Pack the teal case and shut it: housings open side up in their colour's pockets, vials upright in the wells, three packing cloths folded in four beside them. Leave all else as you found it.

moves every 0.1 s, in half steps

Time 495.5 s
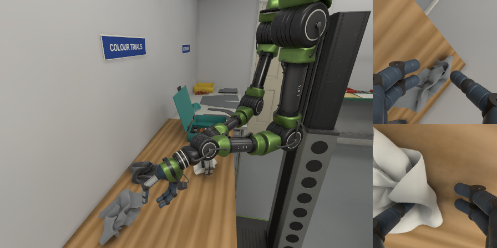C523 R524655460500600500521500402051t500465646i512534647m488534646e589580501 L472618369451585480425447459039t500529645i512472647m488472647e593585417

R510422520497496505500t500481500i500519500m500519500
R519406540495494510500 L506498505500502500500
R530400562493492517500 L511498522501504496500
R539402578492492519500 L520498544503506489500
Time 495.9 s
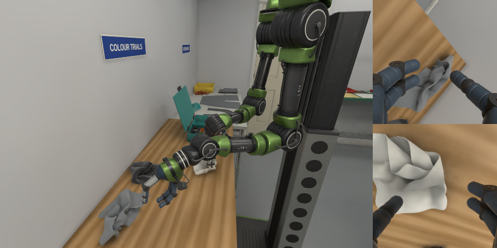C523 R526640465495600497524498403087t500447646i512551647m488551647e596583508 L472619369451585481425448460039t500529645i512472647m488472647e594585417

R544406587490492522500 L533500576505510477500
R545412589491492524500t500499500 L542500600507514470500
R539424576492492521500 L547502615510518465500
R530442560495494516500 L548502619509518463500
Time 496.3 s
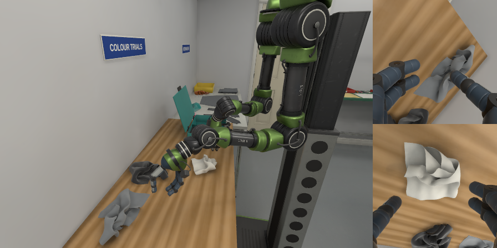C523 R533625479482598491529496404089t500446646i512552647m488552647e612585523 L479619385463592487415461464039t500529645i512472647m488472647e598584417

R517464534497496509500 L548504619509518463500
L548504619509518463500
L548504619511518463500
L545504616511518463500
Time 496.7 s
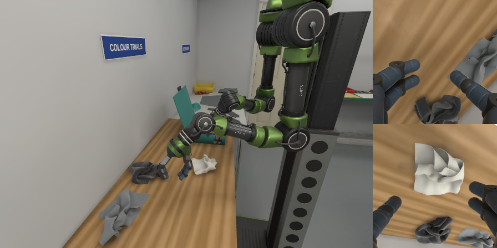C523 R534621483479597489531496405089t500446646i512552647m488552646e616585527 L486620402480598494407479471039t500529645i512472647m488472647e598584414

L540502600511514467500
L532502580507512475500
L522500548
L512500524504504492500
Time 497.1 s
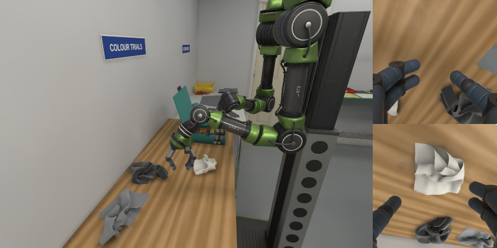C523 R534621483479597489531496405089t500446646i512552647m488552646e616585527 L493621420498600499402498479039t500529645i512472647m488472647e595585413

hold
hold
hold
R501502504500494500500t500508500i500495500m500495500
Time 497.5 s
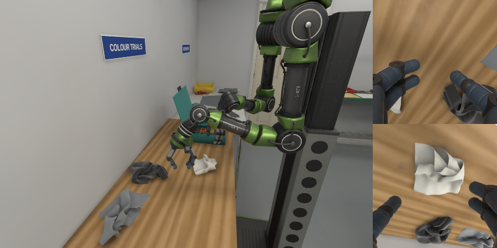C523 R534621483479597489531496405089t500446646i512552647m488552646e616585527 L494621420500600500402500479039t500529645i512472647m488472647e594585413

R501506508502484499500t500510500
R500512515505474496500t500504500i500495500m500495500
R502516518507464496500t500504500i500495500m500495500
R500518521509460495500t500502500i500495500m500495500
